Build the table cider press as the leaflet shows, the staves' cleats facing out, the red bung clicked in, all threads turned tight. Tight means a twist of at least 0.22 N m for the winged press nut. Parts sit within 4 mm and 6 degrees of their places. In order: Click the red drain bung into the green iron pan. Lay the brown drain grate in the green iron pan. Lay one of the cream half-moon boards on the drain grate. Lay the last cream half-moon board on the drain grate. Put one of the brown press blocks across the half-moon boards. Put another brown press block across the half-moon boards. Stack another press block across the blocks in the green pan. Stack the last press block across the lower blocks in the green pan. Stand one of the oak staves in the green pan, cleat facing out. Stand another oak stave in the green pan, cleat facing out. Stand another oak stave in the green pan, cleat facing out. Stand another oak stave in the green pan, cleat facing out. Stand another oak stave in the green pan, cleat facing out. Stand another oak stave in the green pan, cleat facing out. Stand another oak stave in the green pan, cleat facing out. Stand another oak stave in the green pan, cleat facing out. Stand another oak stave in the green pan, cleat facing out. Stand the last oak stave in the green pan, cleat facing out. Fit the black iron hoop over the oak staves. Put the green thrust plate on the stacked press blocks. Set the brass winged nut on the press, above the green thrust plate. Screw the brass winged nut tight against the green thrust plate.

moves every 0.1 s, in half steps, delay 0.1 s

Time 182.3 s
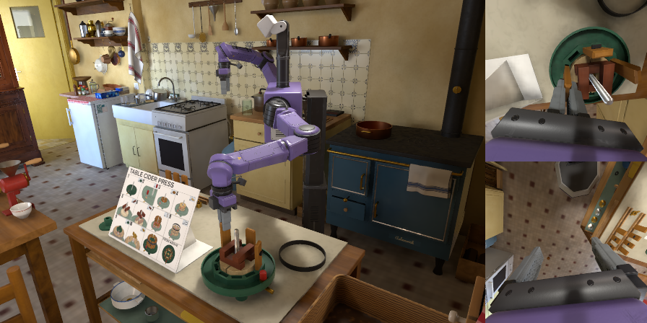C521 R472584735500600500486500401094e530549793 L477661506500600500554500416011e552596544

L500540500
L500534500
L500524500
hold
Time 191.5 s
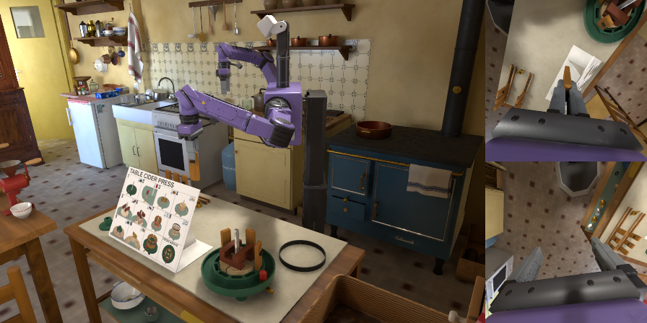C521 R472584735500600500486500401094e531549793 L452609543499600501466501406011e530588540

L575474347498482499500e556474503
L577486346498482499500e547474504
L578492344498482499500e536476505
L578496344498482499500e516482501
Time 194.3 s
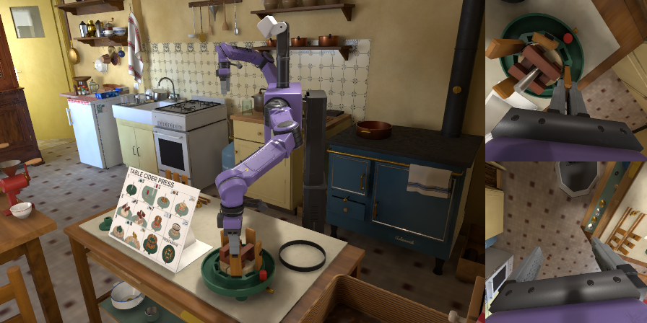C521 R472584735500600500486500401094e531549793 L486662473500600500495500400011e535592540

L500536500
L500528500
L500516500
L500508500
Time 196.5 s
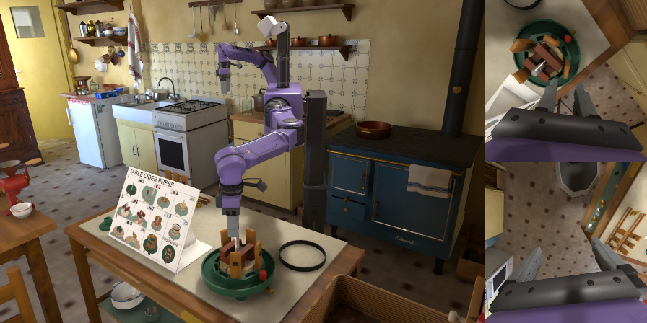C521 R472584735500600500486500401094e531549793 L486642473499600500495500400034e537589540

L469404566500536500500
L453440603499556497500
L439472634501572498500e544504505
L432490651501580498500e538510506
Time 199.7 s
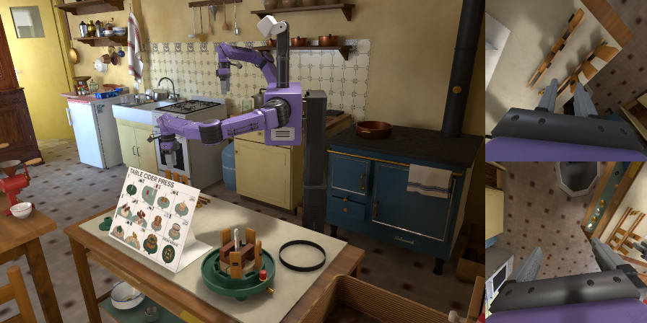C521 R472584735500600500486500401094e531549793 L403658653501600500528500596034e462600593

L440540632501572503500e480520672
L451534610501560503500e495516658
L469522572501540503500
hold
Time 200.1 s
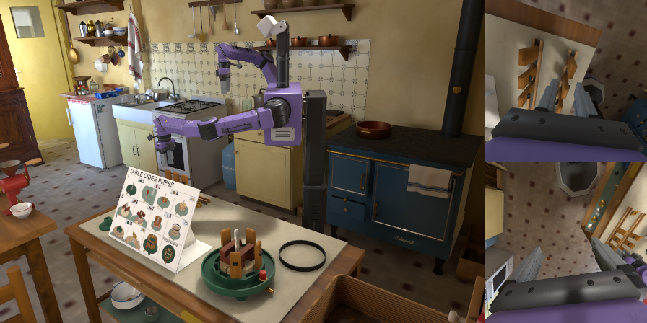C521 R472584736500600500486500401094e531549793 L395664672501600500560500580034e460603619

L492504512
hold
hold
hold
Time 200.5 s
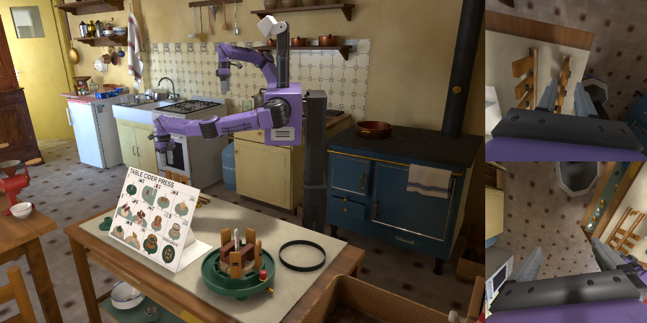C521 R472584735500600500486500401094e531549793 L394664673500600500562500578034e460603621

hold
L500518500
L501536498
L501554498
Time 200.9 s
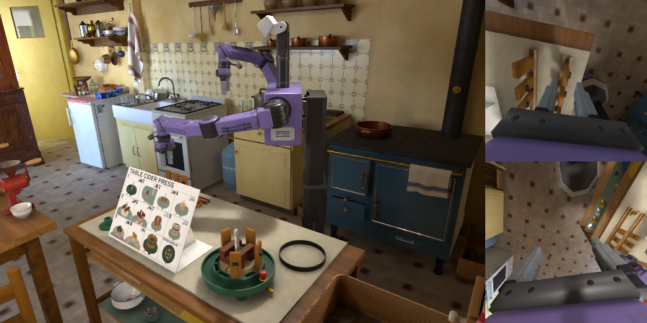C521 R472584736500600500486500401094e531549793 L394666673500600500562500578034e460603622

L501558498
L500558500
L500552500
L500538500
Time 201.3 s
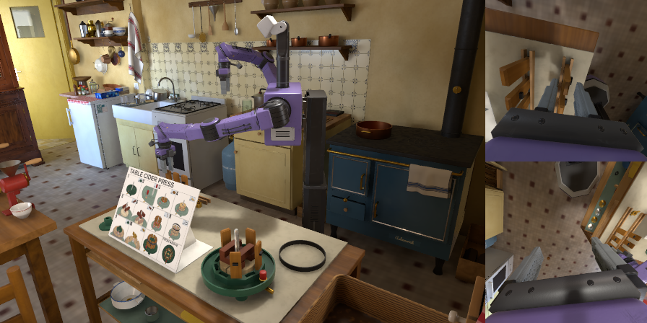C521 R472584736500600500486500401094e531549793 L394674673500600500562500578034e461606624

hold
L500508500
hold
hold
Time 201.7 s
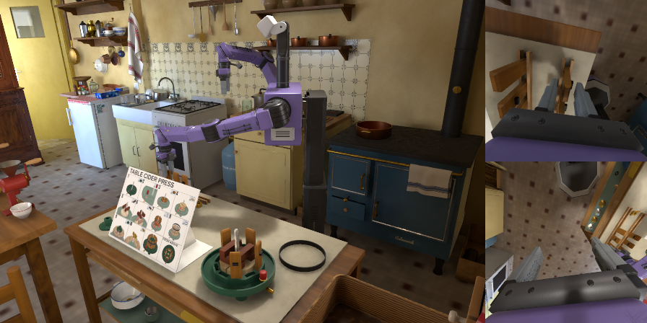C521 R472584735500600500486500401094e531549793 L394678673500600500562500578034e462608625

L500500500500500500466
hold
hold
hold
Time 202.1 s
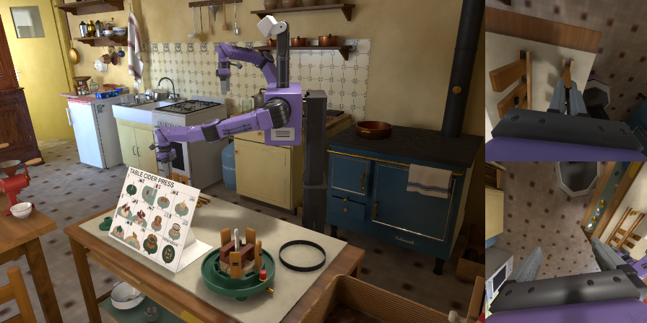C521 R472584736500600500486500401094e531549793 L394678673500600500562500578011e462608626

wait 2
L500466500
L500430500
L500392500e487462467
L501374498
L503364497500498500500
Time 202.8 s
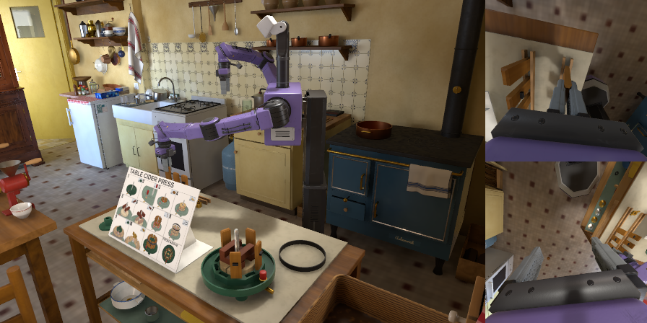C521 R472584736500600500486500401094e531549793 L394667673500600500562500578011e460603621

L505364489500492500500
L521382458500472500500e492452426
L539406422499450497500e500462387
L559436384499428497500e512474347
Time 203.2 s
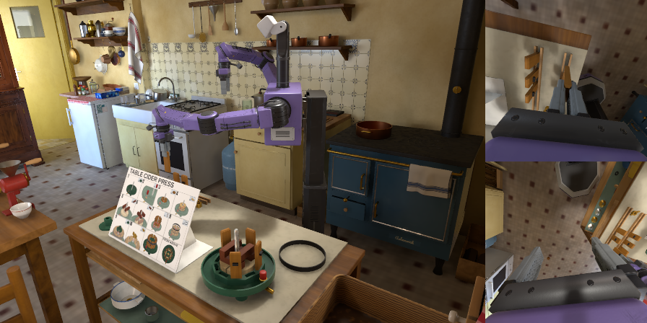C521 R472584736500600500486500401094e531549793 L395649672499600500559500581011e458596616

L573460361501414498500
L580476351501408498500
L583484348501404498500
L583488348499402496500e575478347
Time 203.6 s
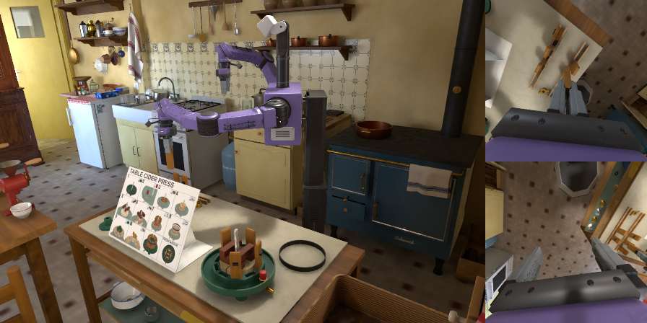C521 R472584735500600500486500401094e531549793 L404640653498600500521500598011e462592591

L583486348499402496500
L583486348499402496500
L581486347499402497500
L581486347501402498500
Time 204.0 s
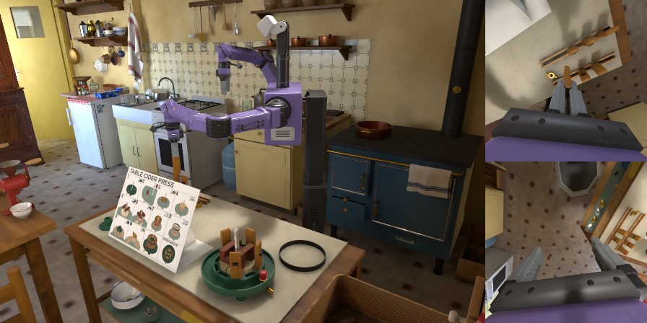C521 R472584736500600500486500401094e531549793 L418638626499600500464499593011e479587563

L581486347501402498500
L582486350501402498500
L582486350499402497500
L581486349499402497500
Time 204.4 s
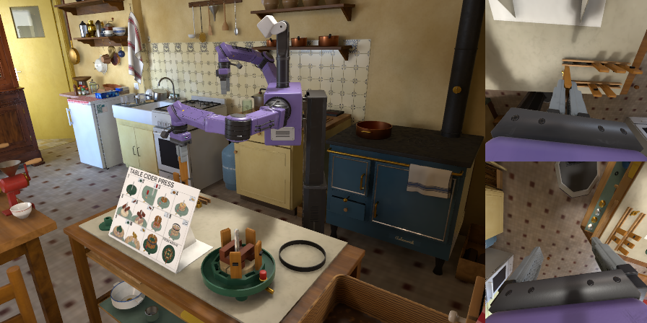C521 R472584735500600500486500401094e531549793 L431635602499600500422499562011e499586548

L581486347499402497500
L581486347501402498500
L581486347501402498500e634524475
L581486347501402498500e626518485
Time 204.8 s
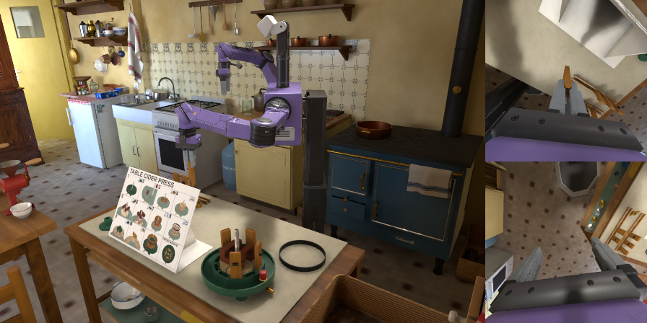C521 R472584735500600500486500401094e531549793 L442633581499600500402499521011e515589542

L581486347499402497500
L581486347499400497500
L581484347499400497500
L582484345498402499500
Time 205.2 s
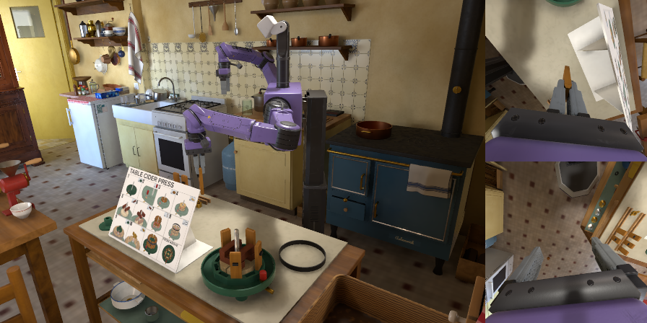C521 R472584735500600500486500401094e531549793 L454631558500600501405500469011e535592540

L582484345498402499500
L581484347498402499500
L581484347498402499500
L581484347498402499500
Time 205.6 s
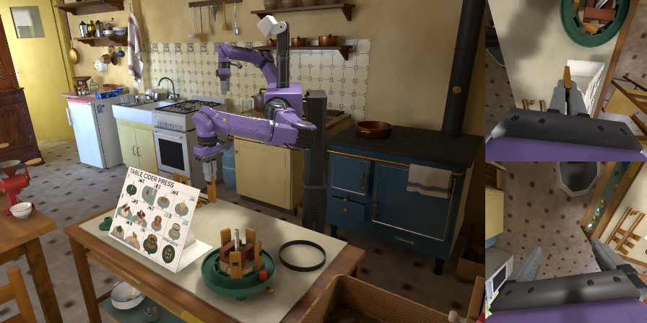C521 R472584735500600500486500401094e531549793 L468628531500600500439500421011e550591543

L581484347498402499500
L581484347500402500500
L581484347500402500500
L581488347498402499500e489486496
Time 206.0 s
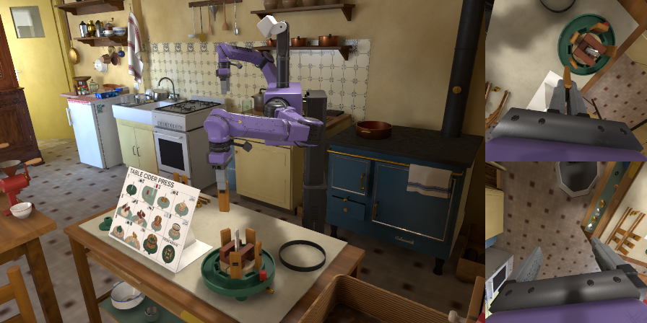C521 R472584735500600500486500401094e531549793 L480625507500600501488501401011e554588544

L581494349498404499500e475488492
L575516360498410499500e468496490
L565542380498422499500e464504489
L545580416498446499500
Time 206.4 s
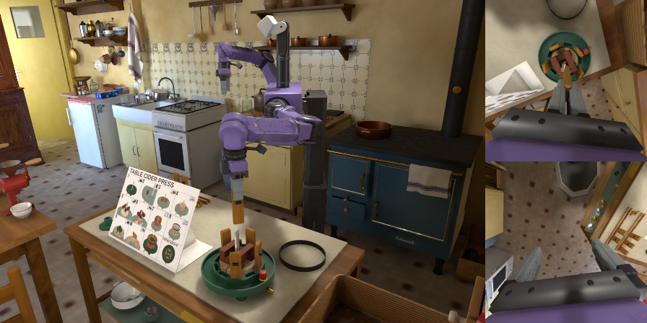C521 R472584735500600500486500401094e531549793 L492625484499600501538501407011e549587543

L525610453496470499500
L510628480
L504634493498496499500
L503626499
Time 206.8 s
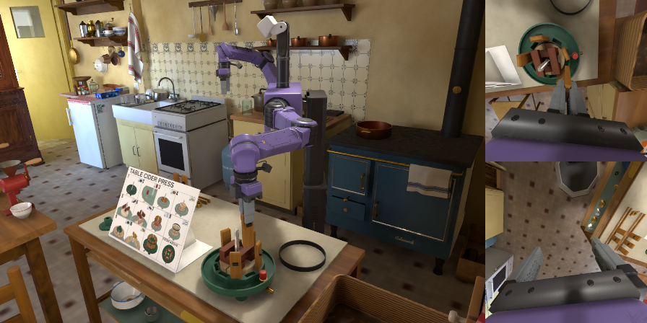C521 R472584735500600500486500401094e531549793 L497639476500600500554500416011e548590542

L502610501
L500576500
hold
hold
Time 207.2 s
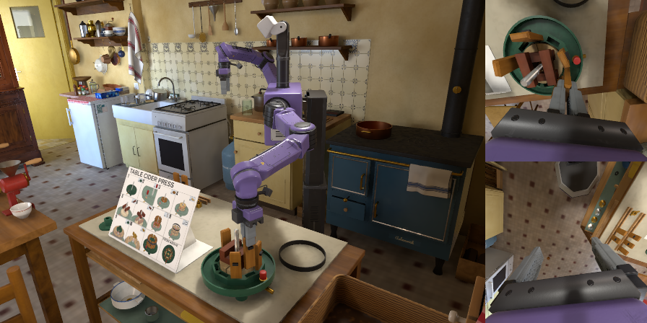C521 R472584735500600500486500401094e531549793 L497659476500600500554500416011e547594542

hold
hold
hold
L502512501e503510503
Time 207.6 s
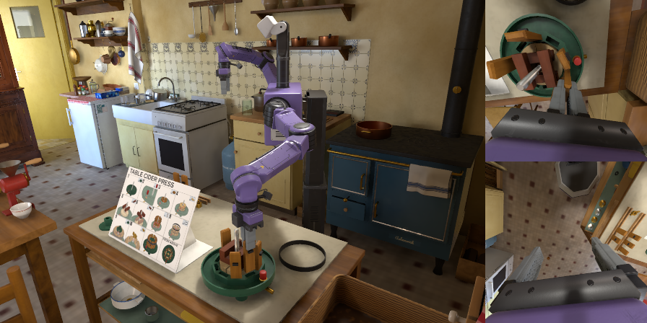C521 R472584736500600500486500401094e531549793 L497659476500600500554500416011e547594542

L502526501
L502538501
L502542501
L500538500498500499500
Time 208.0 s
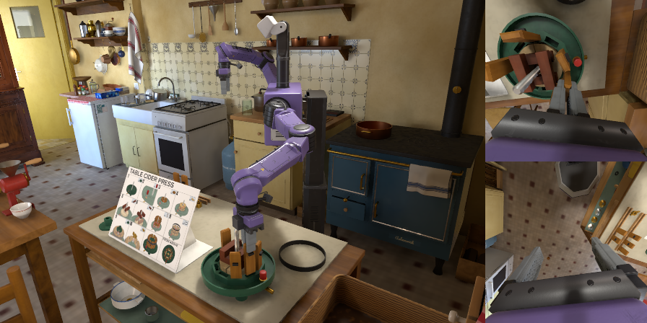C521 R472584735500600500486500401094e531549793 L497663476500600500554500416011e547596542

L500530500
hold
hold
hold
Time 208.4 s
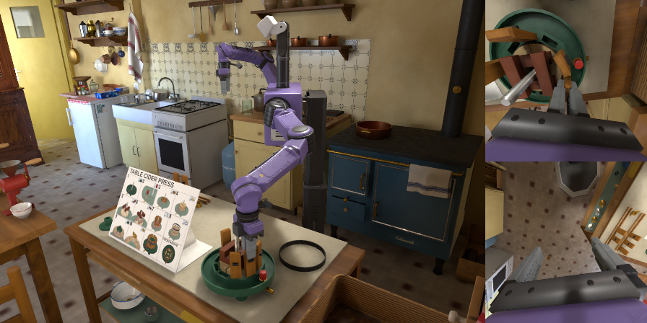C521 R472584735500600500486500401094e531549793 L497668476500600499554499416011e546597542

hold
L499500502500500500511
hold
hold
